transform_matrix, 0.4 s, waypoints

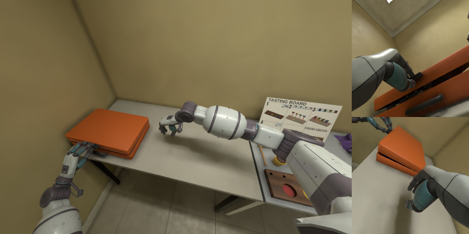R 611 1 909, 1 0 -100, 54 84 0, 34, tips 21 30 153, 30 85 155, 6 85 154. L 548 462 912, 92 -29 -25, -24 8 -97, 8, tips 22 -40 154, 30 -69 155, 6 -70 154. Base. Head -5 45. Camera 142 -7 1524, 70 -6 -71, -9 -100 0
right matrix: -0.842 0.539 0.008 0.611 0.539 0.842 0.000 0.001 -0.007 0.004 -1.000 0.909; gripper: 0.034; thumb: 0.021 0.030 0.153; index: 0.030 0.085 0.155; middle: 0.006 0.085 0.154
left matrix: -0.299 -0.240 0.924 0.548 -0.954 0.079 -0.288 0.462 -0.004 -0.968 -0.253 0.912; gripper: 0.008; thumb: 0.022 -0.040 0.154; index: 0.030 -0.069 0.155; middle: 0.006 -0.070 0.154
base: 0.000 0.000 0.000
head: -0.089 0.786

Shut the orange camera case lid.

right matrix: -0.842 0.539 0.008 0.611 0.539 0.842 0.000 0.001 -0.006 0.004 -1.000 0.909; gripper: 0.035
left matrix: -0.299 -0.236 0.925 0.549 -0.954 0.079 -0.289 0.461 -0.005 -0.969 -0.248 0.909; gripper: 0.000; thumb: 0.025 -0.053 0.150; index: 0.030 -0.062 0.152; middle: 0.006 -0.069 0.154
